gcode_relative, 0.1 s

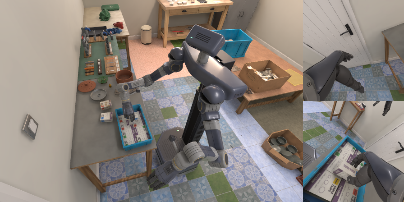R 483 -65 113, 0 0 -100, 0 100 0, 37, tips 15 20 124, 24 72 125, 6 73 125, -10 40 66, -22 40 60. L 463 426 265, 10 -15 -98, -98 -21 -7, 96, tips 15 12 123, 21 -106 124, 4 -106 125, -13 -107 122, -28 -104 102. Base. Camera 592 641 1070, -24 -63 -74, -94 34 1

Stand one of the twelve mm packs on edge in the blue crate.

T1 G91 G1 X0.0 Y0.0 Z0.0 A0.0 B0.0 C0.0 S29.7
T1 M100 (thumb) 0.0 1.0 0.0
T1 M100 (index) 0.0 -1.4 0.0
T1 M100 (middle) 0.0 -1.5 0.0
